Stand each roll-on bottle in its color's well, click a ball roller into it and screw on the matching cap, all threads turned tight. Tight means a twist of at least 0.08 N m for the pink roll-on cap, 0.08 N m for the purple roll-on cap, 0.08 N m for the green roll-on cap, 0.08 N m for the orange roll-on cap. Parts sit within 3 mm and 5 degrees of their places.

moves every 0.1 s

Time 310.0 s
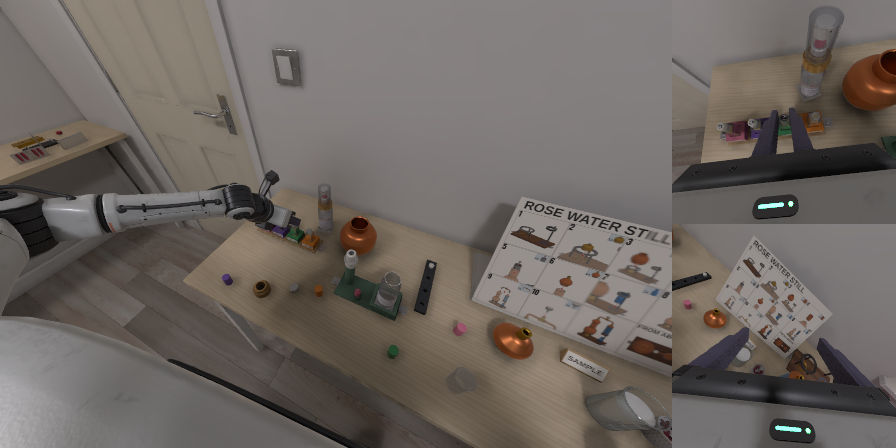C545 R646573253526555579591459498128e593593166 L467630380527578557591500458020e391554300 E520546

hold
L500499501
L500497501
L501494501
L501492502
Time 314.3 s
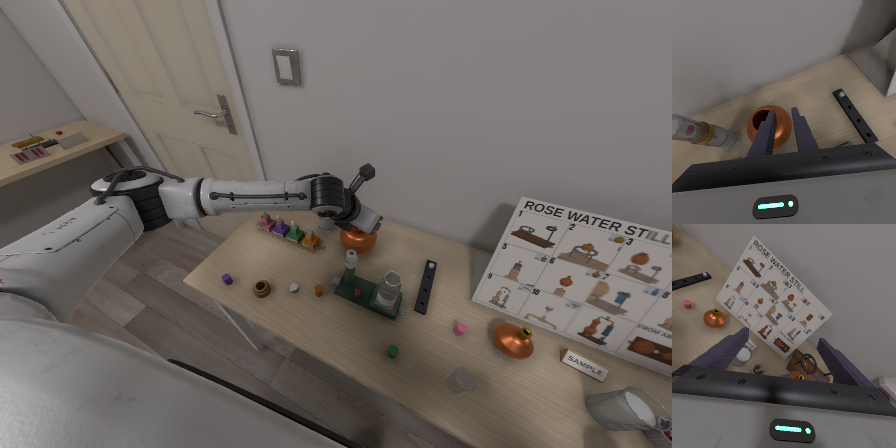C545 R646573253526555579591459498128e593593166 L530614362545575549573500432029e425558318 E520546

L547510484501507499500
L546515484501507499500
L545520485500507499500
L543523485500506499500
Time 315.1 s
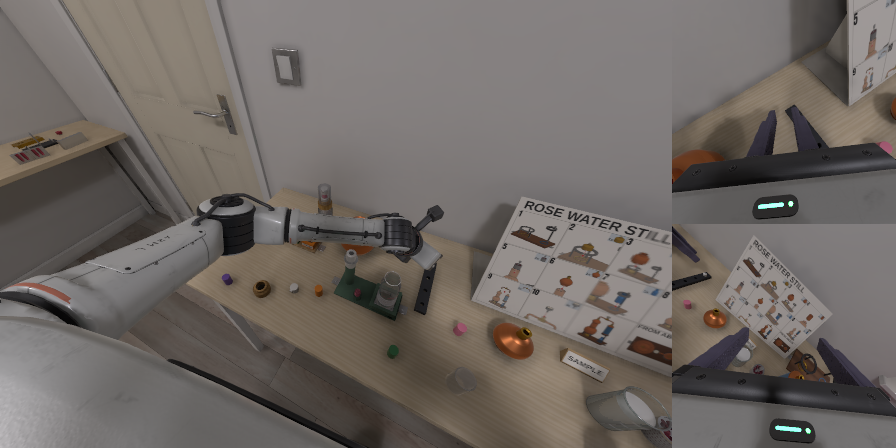C545 R646573253526555579591459498128e593593166 L566631350554574541560500420029e458568315 E520546

L517518494500503500500
L507511497
hold
hold
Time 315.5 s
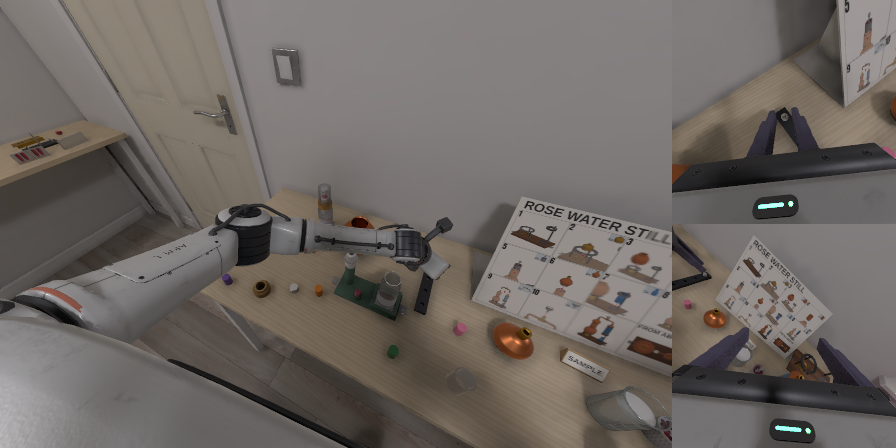C545 R646573253526555579591459498128e593593166 L573637347556573539557500418029e463570312 E520546

hold
L502504503500500499500
L504509504
L505511504
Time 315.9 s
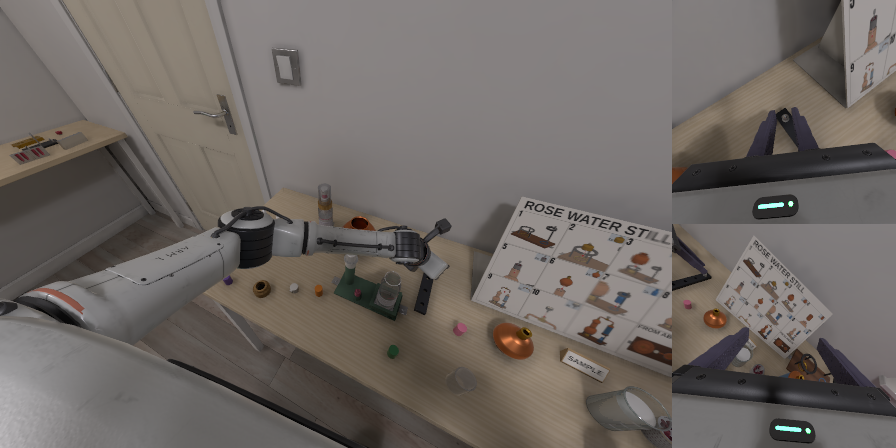C545 R646573253526555579591459498128e593593166 L574640348556573539557500418029e464571311 E520546

L506512504
L505511503
L504509502
L502505502
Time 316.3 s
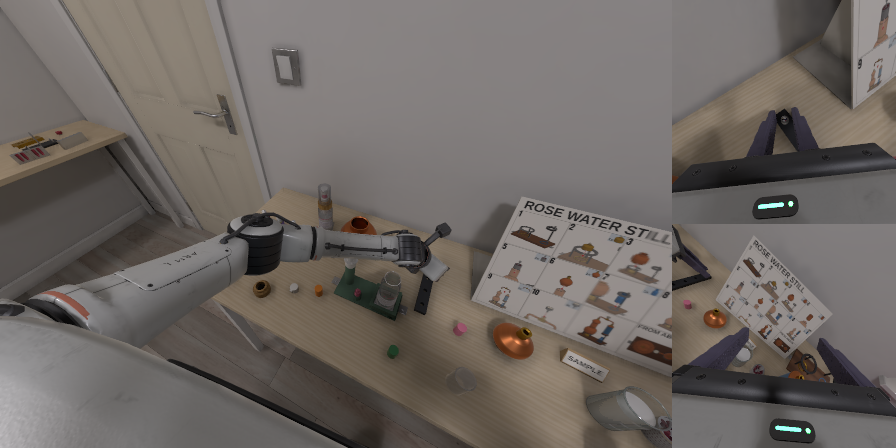C545 R646573253526555579591459498128e593593166 L576644350556573539557500418029e468573309 E520546

hold
hold
L500499500500500500471
hold
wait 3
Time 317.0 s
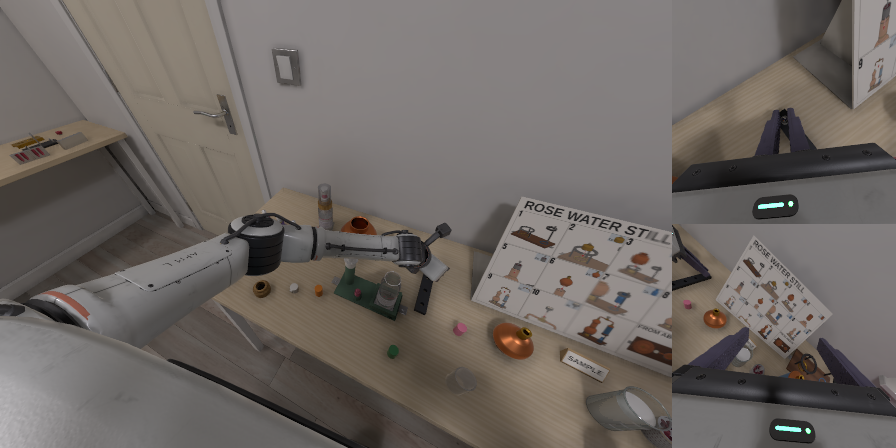C545 R646573253526555579591459498128e593593166 L576644350556573539557500418014e468573309 E520546

hold
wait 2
L500494500
L499486500
L492479502500499500500
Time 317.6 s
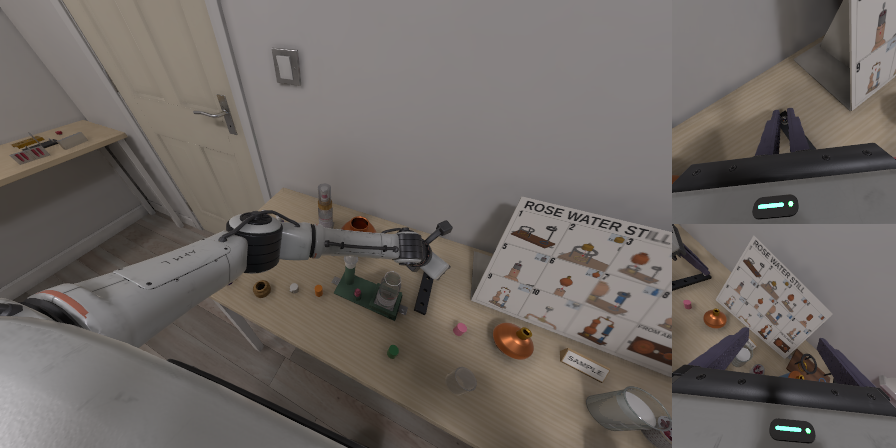C545 R646573253526555579591459498128e593593166 L576642350556573539557500418014e467572310 E520546

L483476505500498500500
L473473507500497500500
L465471509500496500500
L461471510500495500500
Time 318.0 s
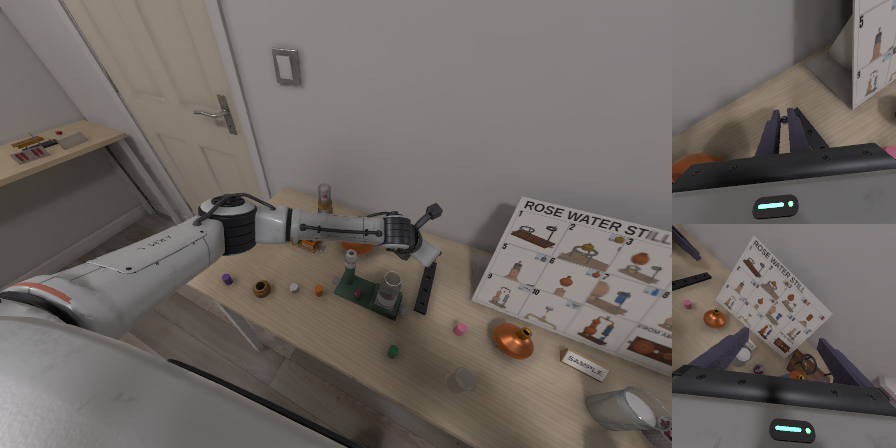C545 R646573253526555579591459498128e593593166 L565629353555573542561500421014e455567316 E520546

L460473511500495501500
L459475511499495501500
L458476511499495500500
L456479512500495500500
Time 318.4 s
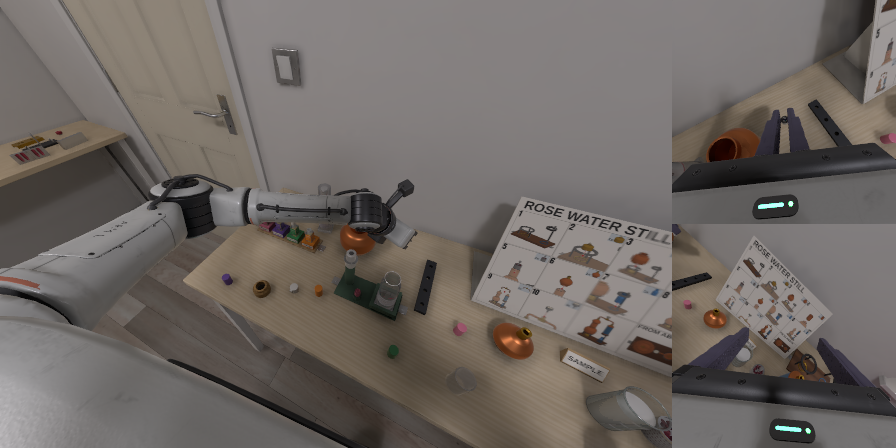C545 R646573253526555579591459498128e593593166 L547618357551573546567500426014e438561319 E520546

L455483512500495500500
L454487512500495500500
L453491513500494501500
L453495513500494501500
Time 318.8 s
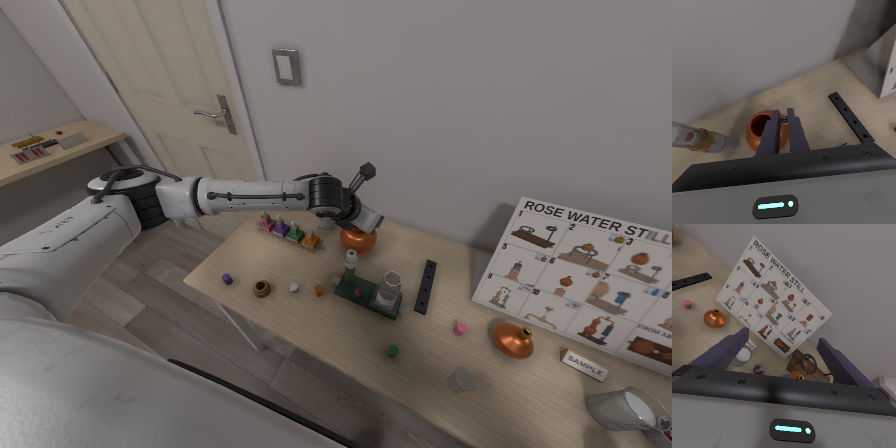C545 R646573253526555579591459498128e593593166 L526611363547573550573500431014e420556317 E520546

L453497513500494500500
L452500513499494500500
L452502513499494500500
L453504512500495500500
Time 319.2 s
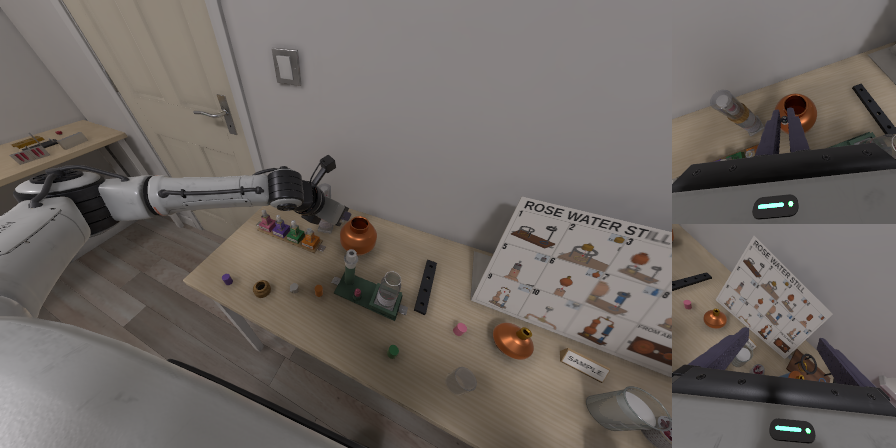C545 R646573253526555579591459498128e593593166 L507611367543573553578500437014e405553311 E520546

L453508512500495500500
L455514512500495500500
L460518511500495501500
L471519507500496501500
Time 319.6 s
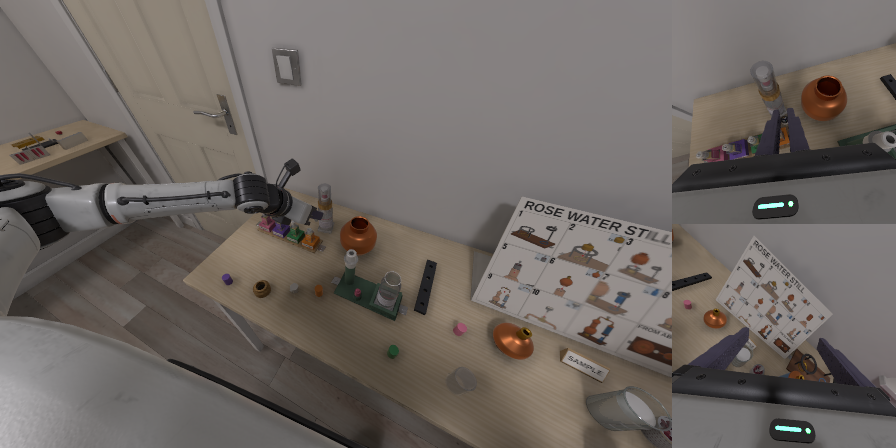C545 R646573253526555579591459498128e593593166 L485616373538573557583500444014e393552303 E520546

L483517504
L493511502500499500500
hold
hold
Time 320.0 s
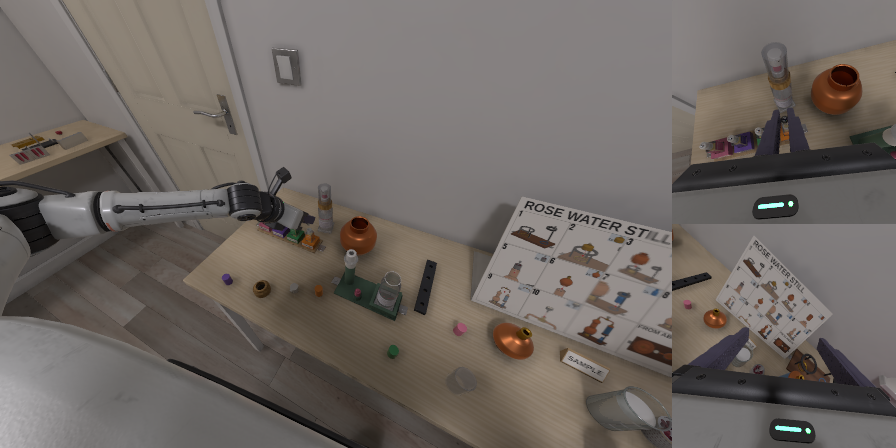C545 R646573253526555579591459498128e593593166 L481621374537573557584500446014e392553301 E520546

hold
hold
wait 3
L501504501
L501509501
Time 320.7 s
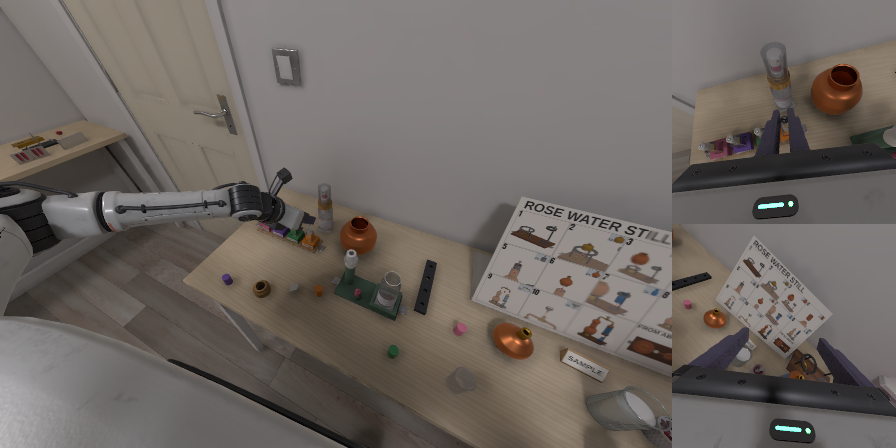C545 R646573253526555579591459498128e593593166 L481622374537573557584500446014e392553301 E520546

L500512500
L499512500
L499512500
L500510500
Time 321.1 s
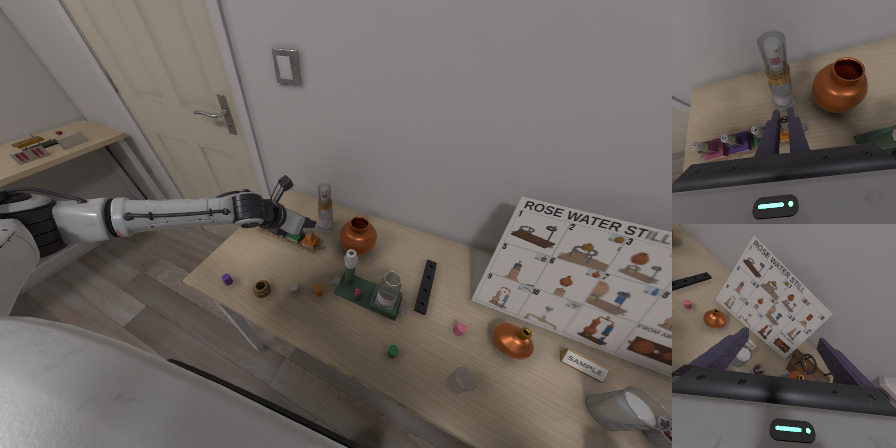C545 R646573253526555579591459498128e593593166 L481626375537573558584500446014e393555301 E520546

L499508499
hold
hold
hold
L499506498
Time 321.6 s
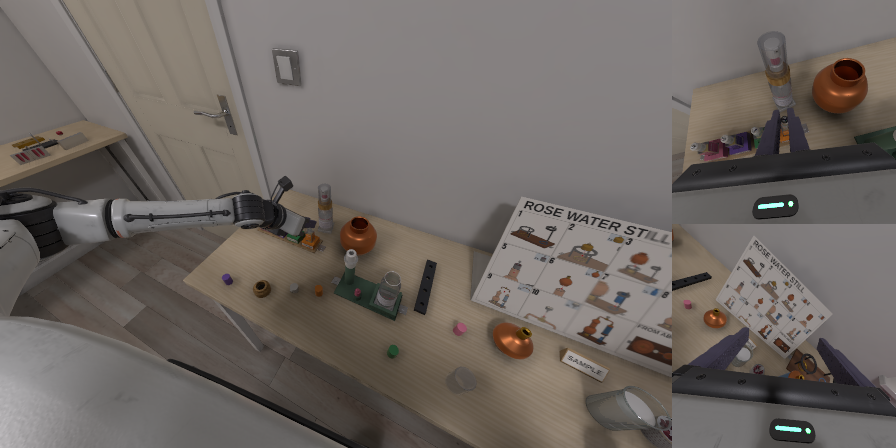C545 R646573253526555579591459498128e593593166 L481626375538572558584500446014e393556302 E520546

L499504498
L499502498
L498500498
L499502499
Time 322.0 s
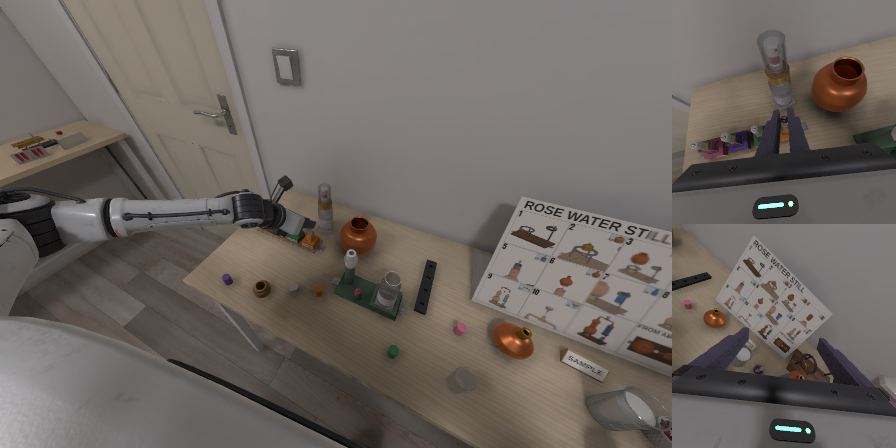C545 R646573253526555579591459498128e593593166 L481626374537573558584500446014e393555301 E520546

L500503501
L500504500
L500504500
L501503500
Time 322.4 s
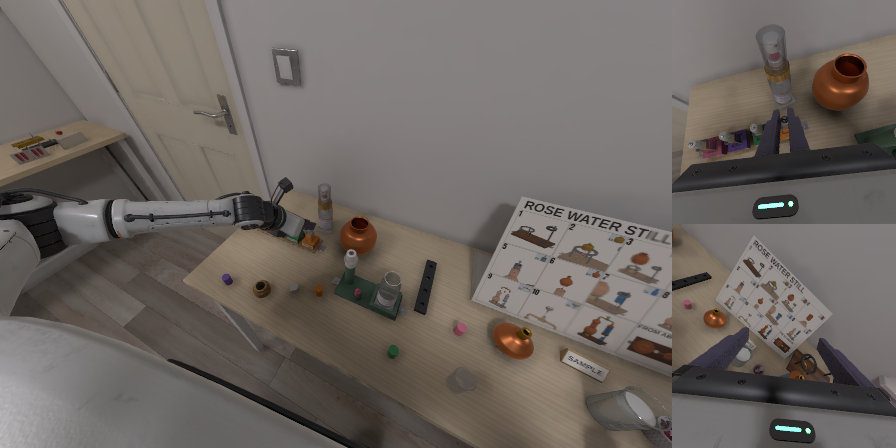C545 R646573253526555579591459498128e593593166 L481628374537573557584500446014e393556301 E520546

hold
L500502500
L500502500500500500500
hold
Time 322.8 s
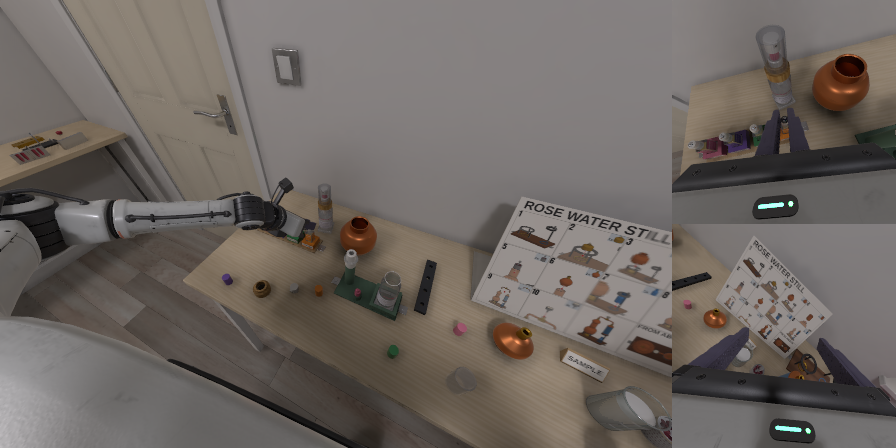C545 R646573253526555579591459498128e593593166 L481628374537573558584500446014e393556301 E520546

hold
L500505499
L499508498
L499512497
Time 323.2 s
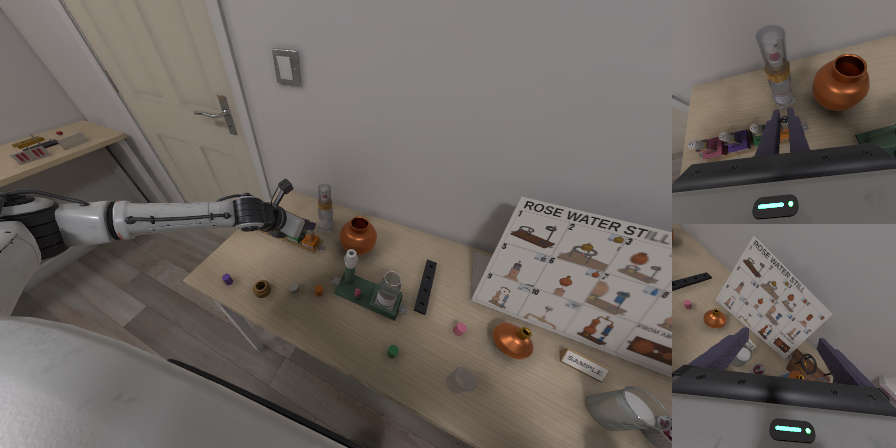C545 R646573253526555579591459498128e593593166 L481628375537572558584500446014e393556302 E520546

L498516497
L498519496
L498521496
L498522496
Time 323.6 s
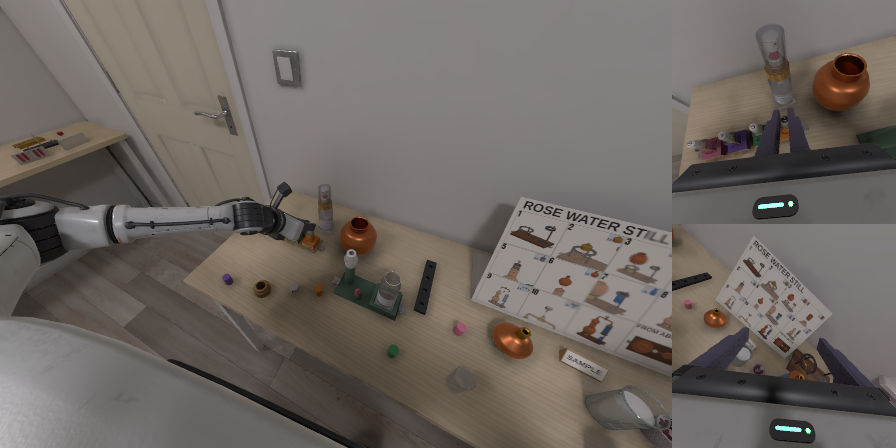C545 R646573253526555579591459498128e593593166 L481629375538570560584501446014e393557301 E520546

hold
hold
hold
L499514497
L499510498
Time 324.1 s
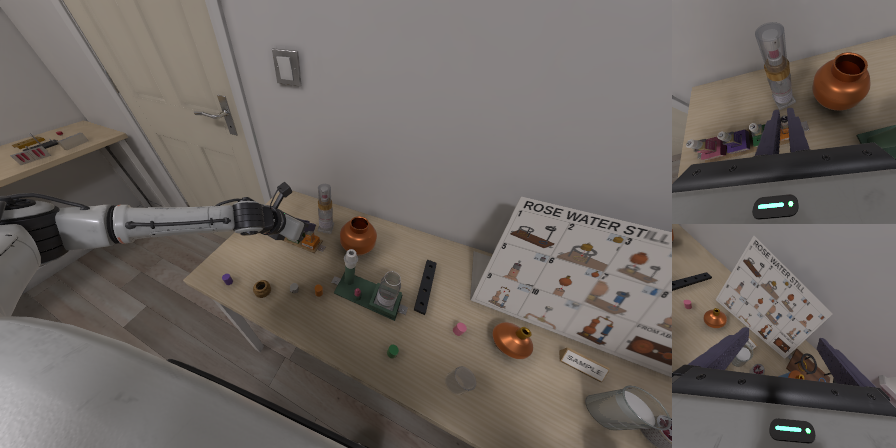C545 R646573253526555579591459498128e593593166 L481629375538571559584500446014e393557301 E520546

L500506499
L501502500498500501515
hold
hold
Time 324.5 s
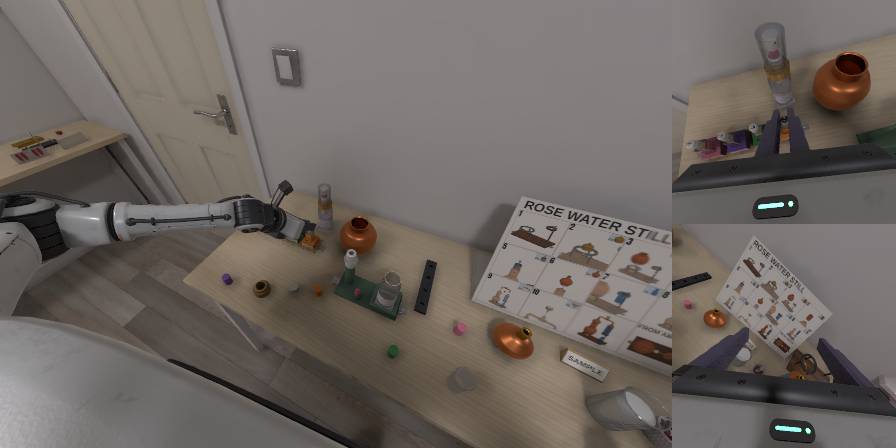C545 R646573253526555579591459498128e593593166 L481629374537572558584500446014e393557301 E520546

L500501499
L500500500499500500500
hold
L501498500
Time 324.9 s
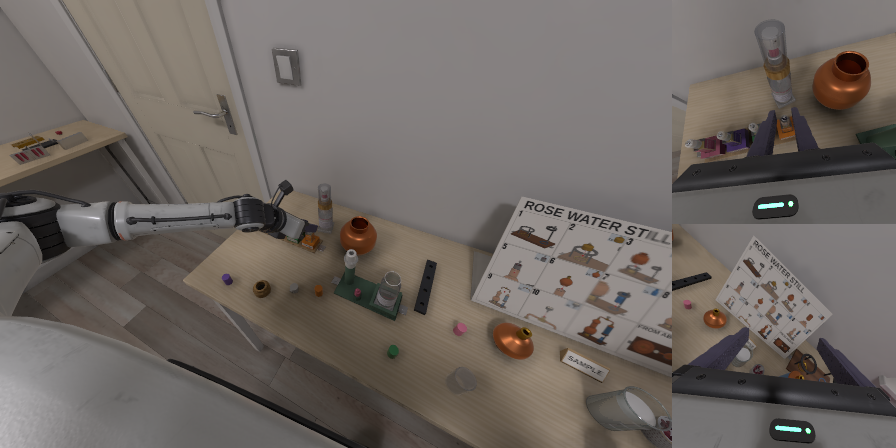C545 R646572253526555579591459498128e593593166 L481629374537573558584500446029e393556301 E520546

L503491498
L506484495500501500500
L513479489501502500500
L523476483502504499511
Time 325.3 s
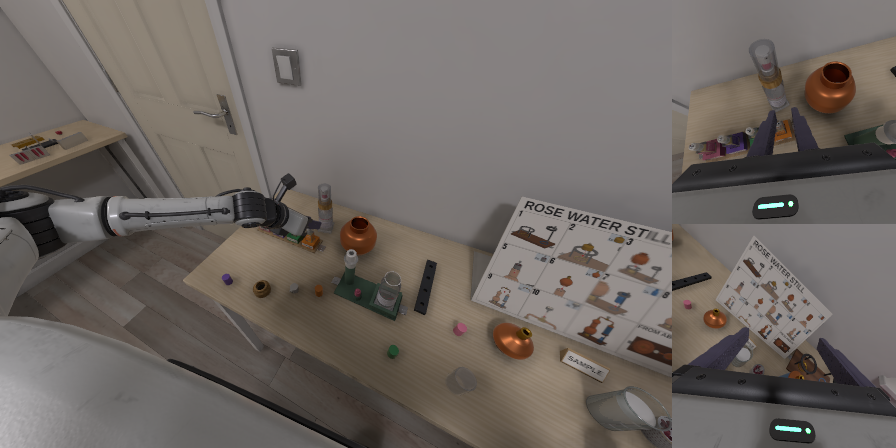C545 R646573253526555579591459498128e593593166 L485622370539572557583500444029e393555301 E520546

L531476477502505499500
L535478473501505499500
L536479471501506499500
L536479472502506499500
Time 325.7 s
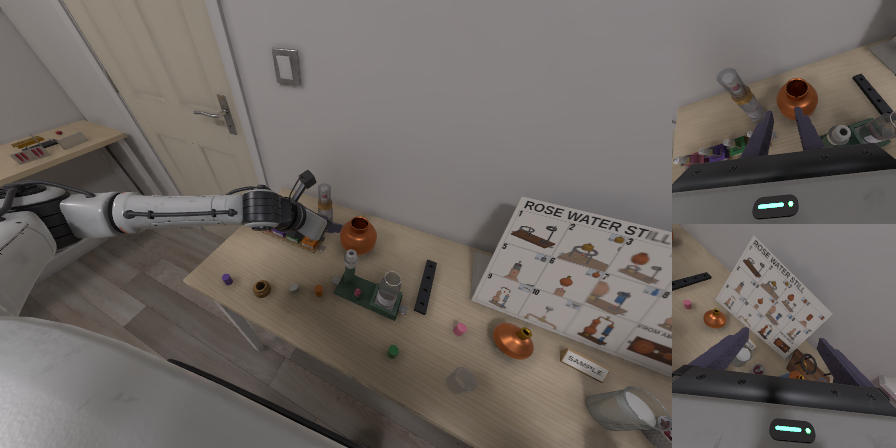C545 R646573253526555579591459498128e593593166 L500612359544570556578500437040e397555305 E520546

L537480472502506498500
L537480471501506498500
L537480471501506499500
L537482471501506499500
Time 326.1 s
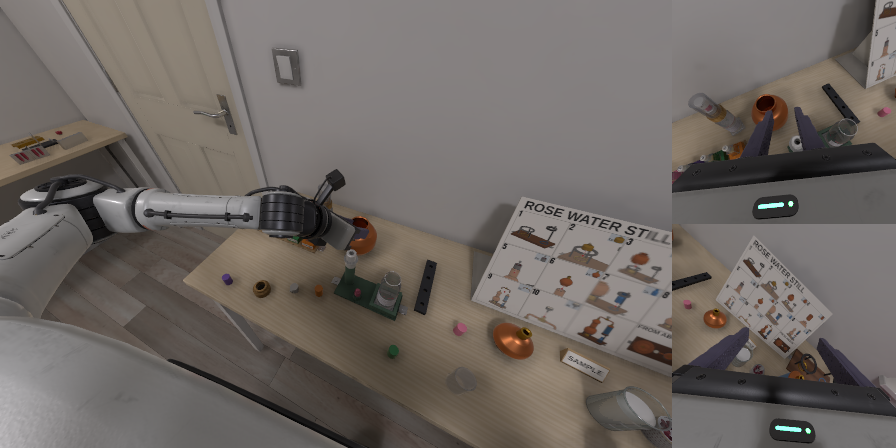C545 R646573253526555579591459498128e593593166 L517603346551568553572500431040e406556311 E520546

L538486471502506498500
L539492470502506498500e533504513
L539501469501506498500e535508510
L539508470501506498500
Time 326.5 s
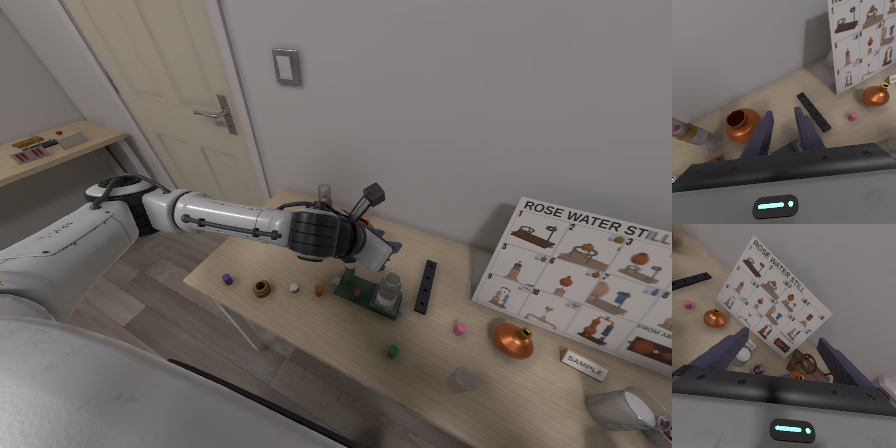C545 R646573253526555579591459498128e593593166 L534601333557565550565500424040e421559316 E520546

L538515471501506498500
L536521471501506498500
L534525472501506498500
L533527474501506498500
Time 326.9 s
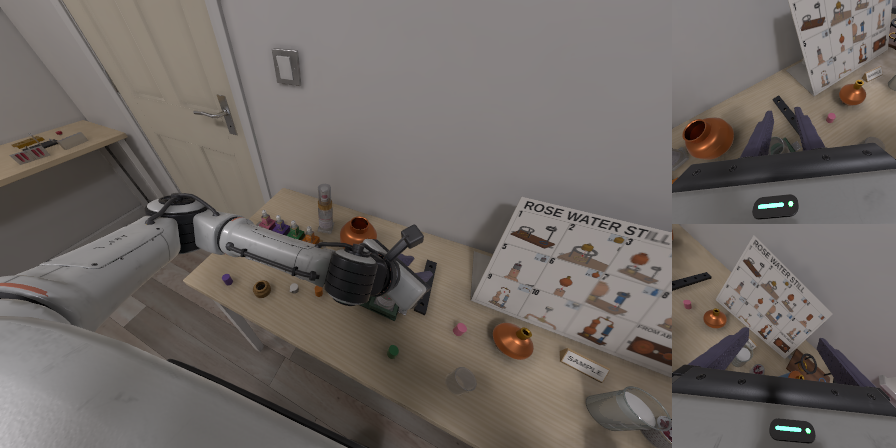C545 R646573253526555579591459498128e593593166 L548609322562563546559500420040e436568316 E520546

L533530475501506498500
L532531475501505498500
L531530475501505498500
L531530475501505498500
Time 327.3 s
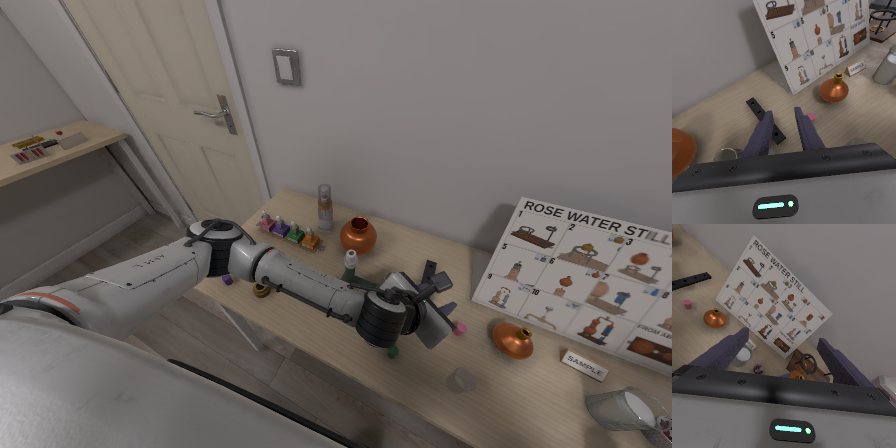C545 R646573253526555579591459498128e593593166 L563622311568561542553500415040e448578311 E520546

L530531476501505499500
L528530478501505499500
L521525483501504498500
L513520489
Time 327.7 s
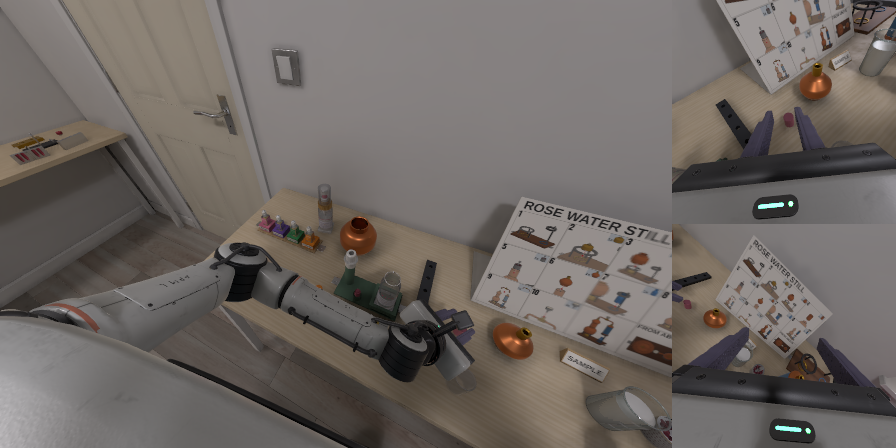C545 R646573253526555579591459498128e593593166 L575635301571558538547501412040e458585304 E520546

L506511495
L501503499499501500500
hold
hold
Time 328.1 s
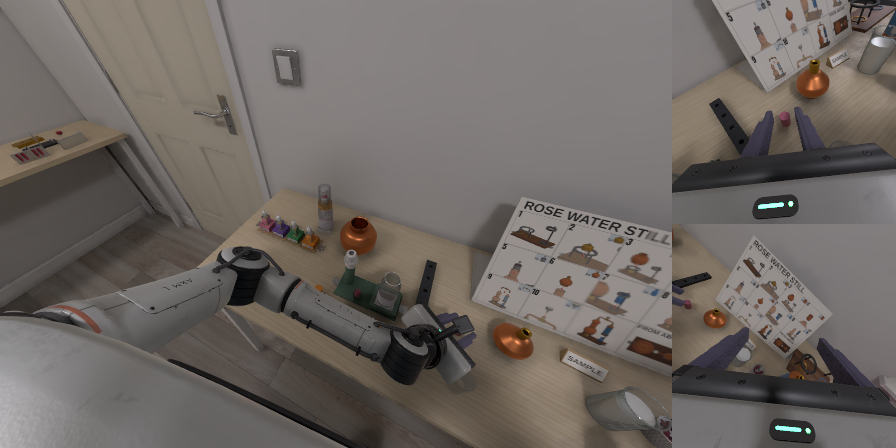C545 R646573253526555579591459498128e593593166 L577638300572558537546500411040e459586303 E520546

hold
hold
L502505502
L505511503
L506514503
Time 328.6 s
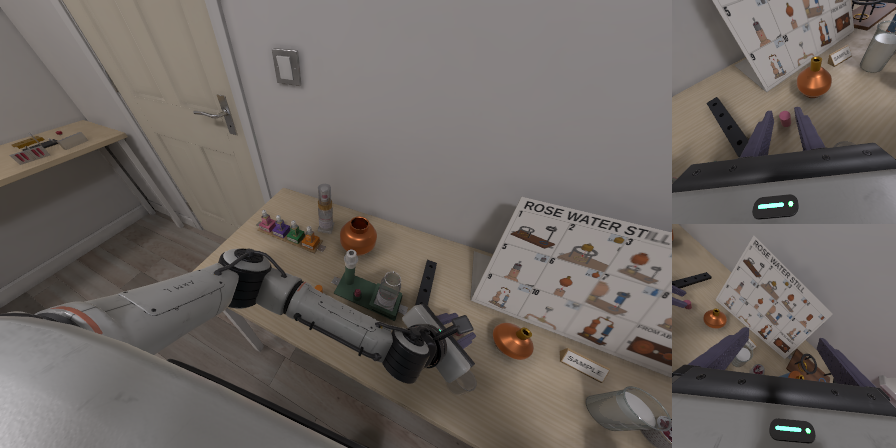C545 R646573253526555579591459498128e593593166 L578641301572559537546500411040e460587302 E520546

L507513503
L506512503
L505510502
L502506501
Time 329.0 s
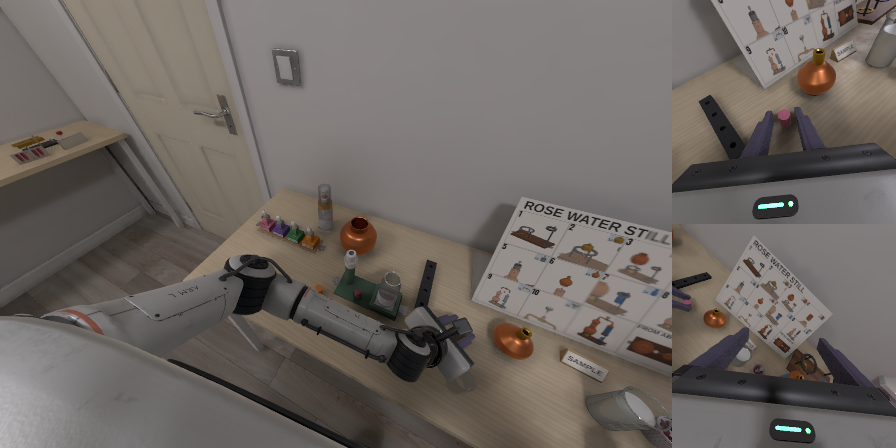C545 R646573253526555579591459498128e593593166 L580646302572558537546500411040e462588300 E520546

hold
hold
L500499500500499500460
hold
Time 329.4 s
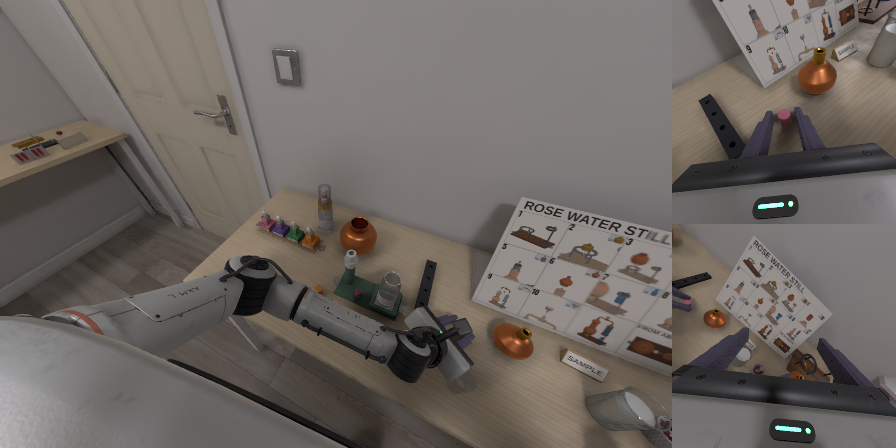C545 R646573253526555579591459498128e593593166 L580646302572558538546500411040e462589300 E520546

L501500500
hold
hold
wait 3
L499492500
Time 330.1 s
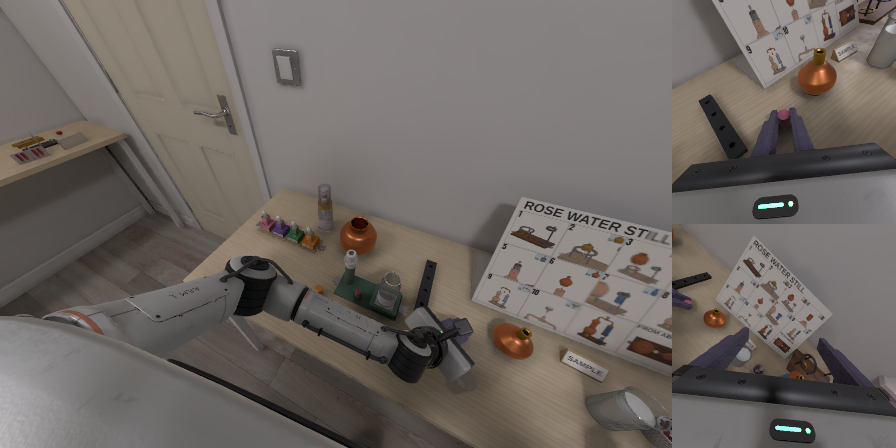C545 R646573253526555579591459498128e593593166 L580646302572558538547500411021e463589300 E520546

L497482502
L491470506500498501500
L484462510500495501500
L479458514500494500500
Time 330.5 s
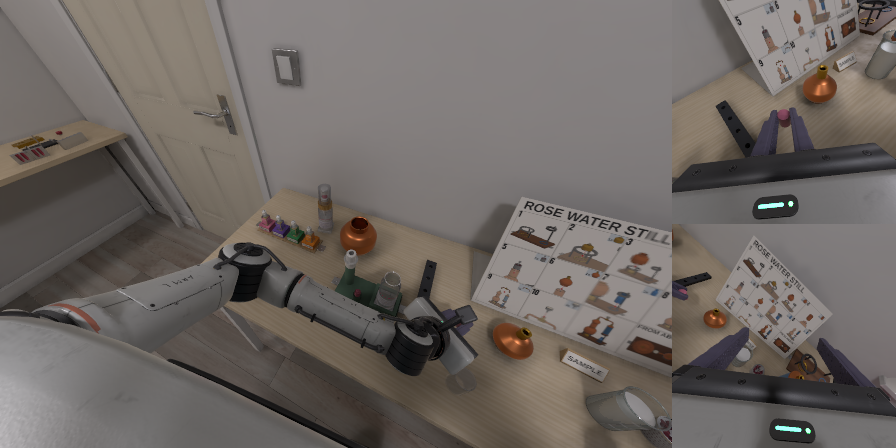C545 R646573253526555579591459498128e593593166 L576634305570559540550500413021e460584305 E520546

L476458516500493500500
L472460519501491500500
L469465522501490500500
L465471524500489500500
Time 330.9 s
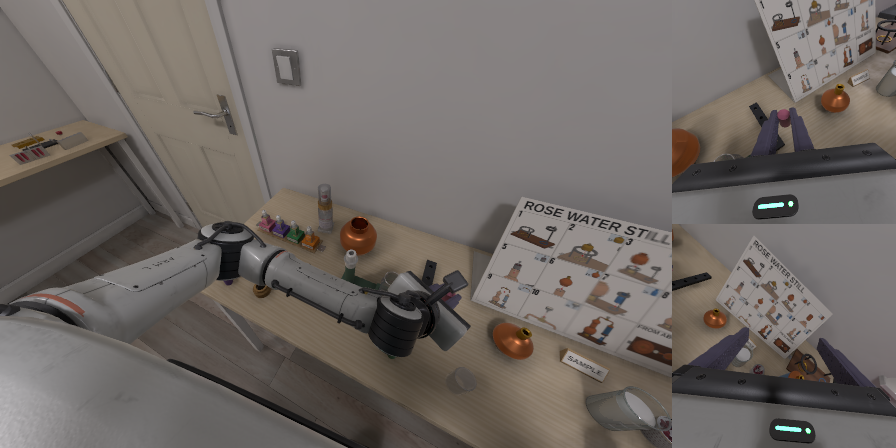C545 R646573253526555579591459498128e593593166 L564616313565559549560500420021e452577311 E520546

L461476526500488500500e475494506
L459481528500488500500
L458486529500487500500
L457489529500487500500
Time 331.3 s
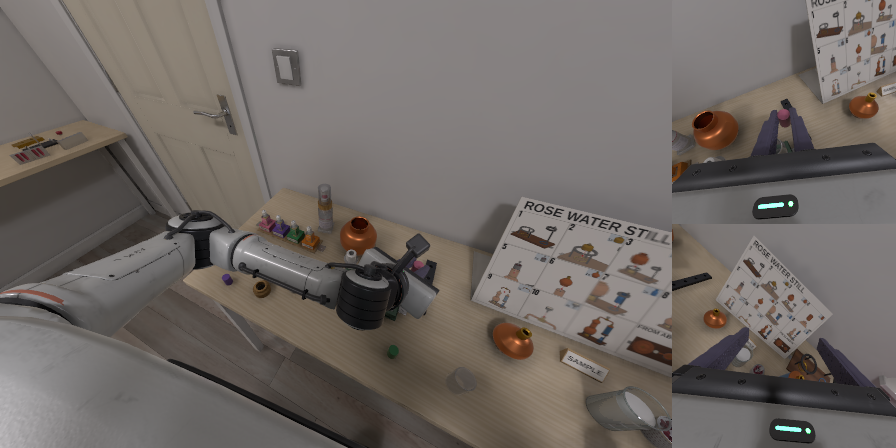C545 R646573253526555579591459498128e593593166 L546608324555559559573500432021e440574313 E520546

L457491528501487500500
L457493528501487501500
L457493529500486501500
L457493529500486500500
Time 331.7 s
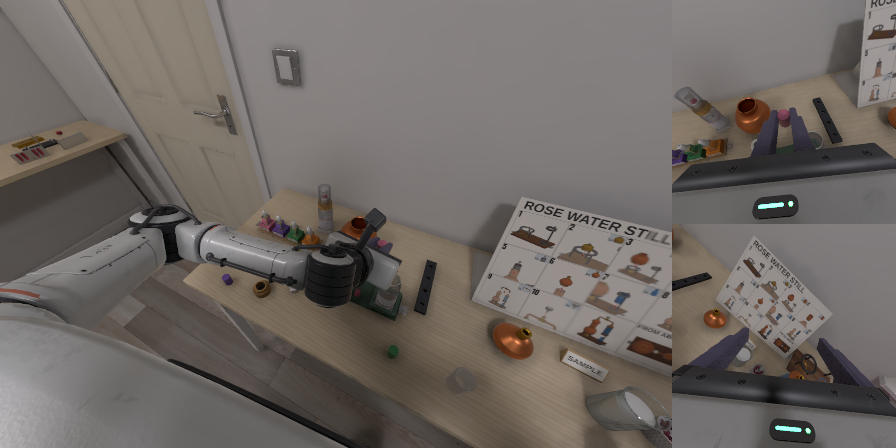C545 R646573253526555579591459498128e593593166 L527604337542559569585500448021e427571313 E520546

L456493529500487500500
L456494528500487500500
L456493529500487500500
L457493529500487500500
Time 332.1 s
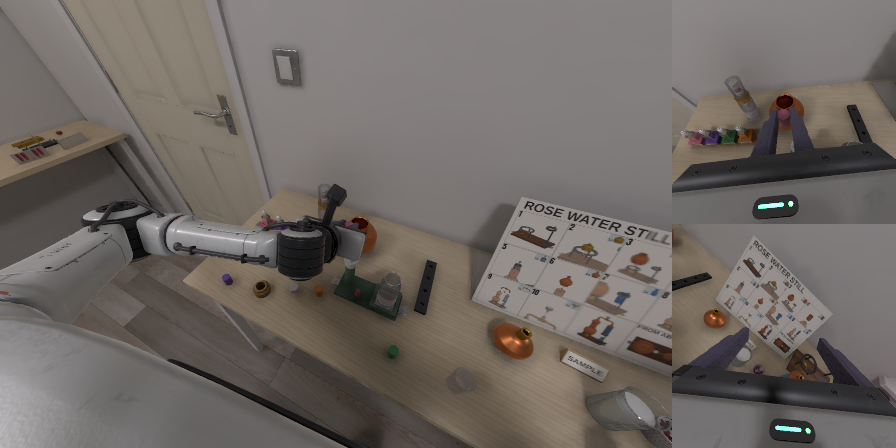C545 R646573253526555579591459498128e593593166 L507601349528559576594500466021e414567311 E520546

L457493528500487500500
L456493528501487501500
L456494529501487501500
L457496529500487500500
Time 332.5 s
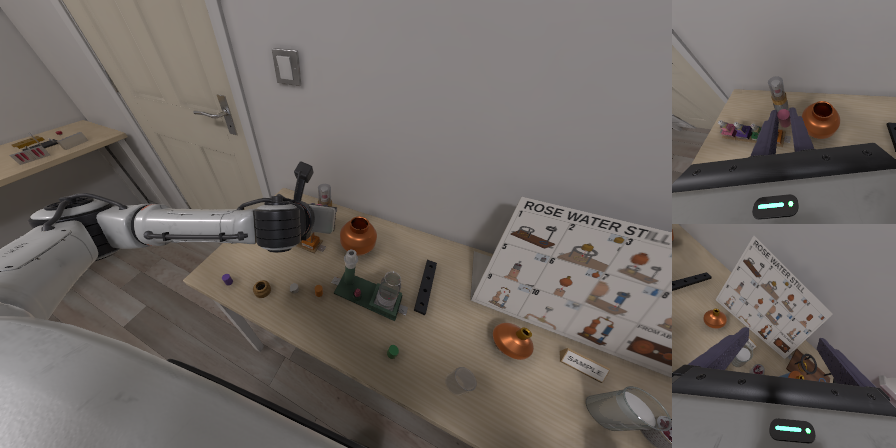C545 R646573253526555579591459498128e593593166 L488598362512558580599500485021e404562307 E520546

L457498528500487500500
L456502528500487500500
L457507528500487500500
L458513528500488500500
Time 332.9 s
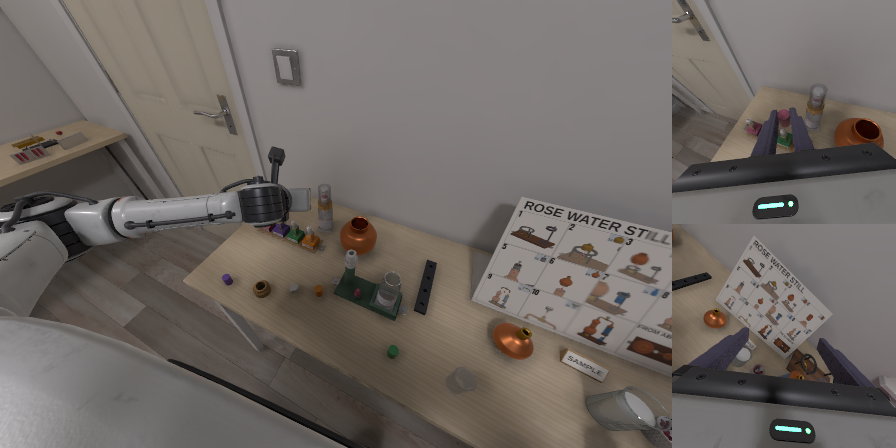C545 R646573253526555579591459498128e593593166 L471598373498559581600500502021e397559304 E520546

L459518527500488500500
L461523525501488500500
L462525524501489500500
L463527523500490500500
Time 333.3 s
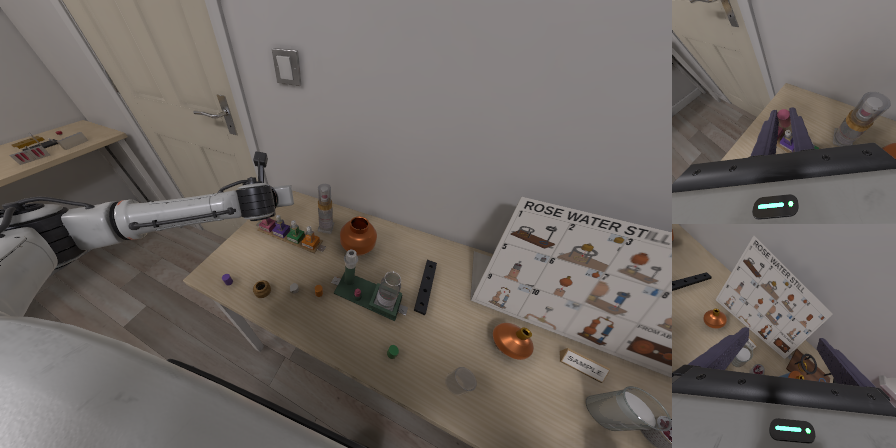C545 R646573253526555579591459498128e593593166 L451608386482558579597500522021e395561301 E520546

L466527522500490500500
L475525516500492500500
L485519510500495500500
L493510504
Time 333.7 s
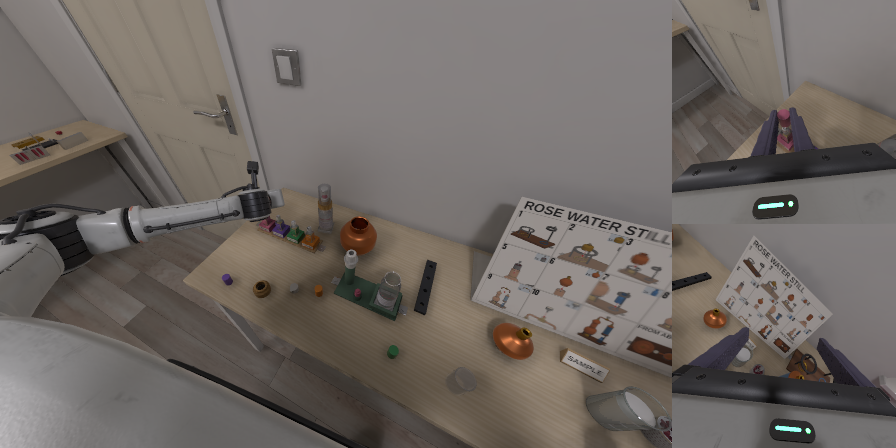C545 R646573253526555579591459498128e593593166 L439618393473558577594500533021e396564301 E520546

hold
hold
hold
L500506500
